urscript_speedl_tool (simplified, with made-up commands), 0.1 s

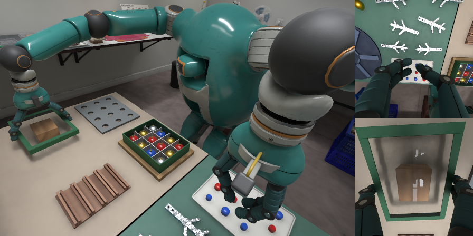R -423 434 499, 0 100 0, 63 0 78, 126, tips 0 -84 140, 12 82 142, -12 82 142. L 126 270 165, 0 100 0, -74 0 67, 7, tips 0 13 146, 12 -12 147, -12 -12 146. Base. Camera 478, 6 58 82, 100 -10 0

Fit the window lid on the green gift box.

right: speedl(in_tool([0.000, 0.001, -0.068, 0.00, 0.00, 0.00]), a=5)
right: rq_move(0)
right: set_thumb([0.000, 0.011, 0.009])
right: set_index([0.000, 0.000, 0.000])
right: set_middle([0.000, 0.000, 0.000])
left: speedl(in_tool([0.000, 0.000, 0.000, 0.00, 0.00, 0.00]), a=5)
left: rq_move(241)
left: set_thumb([0.000, 0.000, 0.000])
left: set_index([0.000, 0.000, 0.000])
left: set_middle([0.000, 0.000, 0.000])
set_base([0.000, 0.000, 0.00])
